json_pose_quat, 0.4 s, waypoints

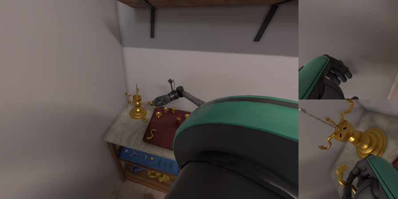R 426 -467 176, 0 99 -16, 84 -9 -54, 0, tips 18 36 106, 19 55 108, 7 45 62, -10 43 56, -22 42 51. L 268 230 -13, -3 4 -100, -100 5 3, 39, tips 15 -20 124, 21 -74 125, 4 -74 126, -12 -75 122, -28 -76 109. Base. Head -46 34. Camera 71 -64 603, 57 -59 -57, -72 -70 1
{"right": {"position": [0.426, -0.467, 0.176], "rotation": [0.569, -0.670, -0.364, -0.308], "gripper": 0.000, "thumb": [0.018, 0.036, 0.106], "index": [0.019, 0.055, 0.108], "middle": [0.007, 0.045, 0.062], "ring": [-0.010, 0.043, 0.056], "little": [-0.022, 0.042, 0.051]}, "left": {"position": [0.268, 0.230, -0.013], "rotation": [0.003, -0.690, 0.723, 0.027], "gripper": 0.039, "thumb": [0.015, -0.020, 0.124], "index": [0.021, -0.074, 0.125], "middle": [0.004, -0.074, 0.126], "ring": [-0.012, -0.075, 0.122], "little": [-0.028, -0.076, 0.109]}, "base": [0.000, 0.000, 0.000], "head": [-0.799, 0.595]}

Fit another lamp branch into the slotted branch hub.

{"right": {"position": [0.501, -0.455, 0.198], "rotation": [0.613, -0.697, -0.133, -0.348], "thumb": [0.019, 0.041, 0.103], "index": [0.020, 0.048, 0.105], "ring": [-0.010, 0.042, 0.056], "little": [-0.021, 0.041, 0.051]}, "left": {"thumb": [0.015, -0.019, 0.124], "middle": [0.004, -0.074, 0.125], "little": [-0.027, -0.077, 0.109]}}
